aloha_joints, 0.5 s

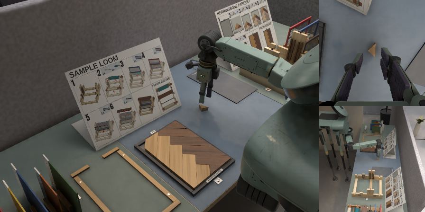R joints 80 102 -82 91 -77 98 -9, 674 -297 896, 0 0 -100, 36 -93 0, 40. Torso joints 585. Base. Camera 16 565 1677, 58 -54 -62, -68 -73 0
[1.402, 1.788, -1.429, 1.589, -1.353, 1.707, -0.151, 0.33, 0.585, 0.000, 0.000, 0.000]

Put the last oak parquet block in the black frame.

[1.409, 1.748, -1.470, 1.619, -1.391, 1.663, -0.140, 0.33, 0.585, 0.000, 0.000, 0.000]
